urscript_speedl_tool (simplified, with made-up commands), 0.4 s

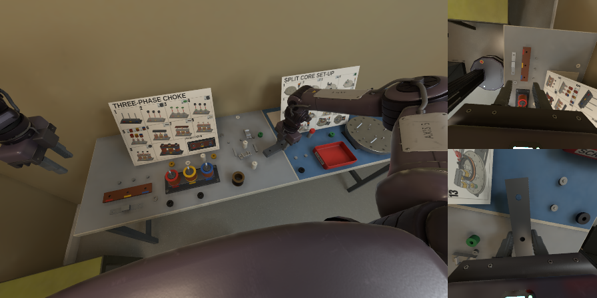R 283 657 477, 1 100 0, 50 0 -87, 34. L -440 395 229, 0 100 0, -22 0 97, 41. Base. Camera 709, 0 82 57, 100 0 0

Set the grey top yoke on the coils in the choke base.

right: speedl(in_tool([-0.130, -0.008, -0.155, 0.01, -0.01, 0.09]), a=5)
right: rq_move(201)
left: speedl(in_tool([-0.001, -0.003, -0.001, 0.00, 0.00, 0.00]), a=5)
left: rq_move(160)
set_base([0.000, 0.000, 0.000])
